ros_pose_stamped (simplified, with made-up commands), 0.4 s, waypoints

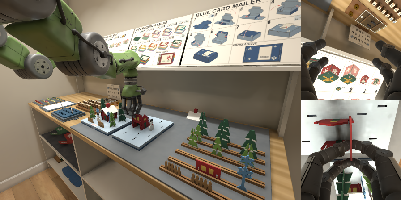R 526 27 99, -3 0 -100, -100 1 3, 0, tips 18 -5 145, 18 7 146, -18 5 145, -18 -4 144. L 609 424 345, 59 25 -77, -52 84 -12, 85, tips 18 50 147, 18 -51 146, -18 -51 146, -18 51 146. Base. Camera 85 -446 348, 75 61 -27, 62 -78 -5
right_pose: {position: {x: 0.5256, y: 0.0266, z: 0.0987}, orientation: {x: 0.703, y: -0.711, z: -0.012, w: 0.011}}
right_gripper: {position: 0.0000}
right_thumb: {thumb_x: 0.0185, thumb_y: -0.0053, thumb_z: 0.1452}
right_index: {index_x: 0.0184, index_y: 0.0066, index_z: 0.1456}
right_middle: {middle_x: -0.0184, middle_y: 0.0047, middle_z: 0.1447}
right_ring: {ring_x: -0.0184, ring_y: -0.0044, ring_z: 0.1445}
left_pose: {position: {x: 0.6092, y: 0.4243, z: 0.3450}, orientation: {x: -0.277, y: 0.899, z: 0.038, w: 0.337}}
left_gripper: {position: 0.0850}
left_thumb: {thumb_x: 0.0182, thumb_y: 0.0503, thumb_z: 0.1468}
left_index: {index_x: 0.0184, index_y: -0.0508, index_z: 0.1464}
left_middle: {middle_x: -0.0184, middle_y: -0.0508, middle_z: 0.1464}
left_ring: {ring_x: -0.0184, ring_y: 0.0507, ring_z: 0.1464}
base: {forward: 0.0000, left: 0.0000, turn_left: 0.000}

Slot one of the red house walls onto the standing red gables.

right_pose: {position: {x: 0.5267, y: 0.0266, z: 0.0738}, orientation: {x: 0.703, y: -0.711, z: -0.012, w: 0.010}}
right_thumb: {thumb_x: 0.0185, thumb_y: 0.0237, thumb_z: 0.1255}
right_index: {index_x: 0.0184, index_y: -0.0355, index_z: 0.1116}
right_middle: {middle_x: -0.0184, middle_y: -0.0349, middle_z: 0.1126}
right_ring: {ring_x: -0.0184, ring_y: 0.0345, ring_z: 0.1135}
left_pose: {position: {x: 0.6093, y: 0.4242, z: 0.3450}, orientation: {x: -0.276, y: 0.899, z: 0.038, w: 0.337}}
left_gripper: {position: 0.0845}
left_thumb: {thumb_x: 0.0180, thumb_y: 0.0495, thumb_z: 0.1465}
left_index: {index_x: 0.0184, index_y: -0.0507, index_z: 0.1461}
left_middle: {middle_x: -0.0184, middle_y: -0.0507, middle_z: 0.1461}
left_ring: {ring_x: -0.0184, ring_y: 0.0507, ring_z: 0.1461}
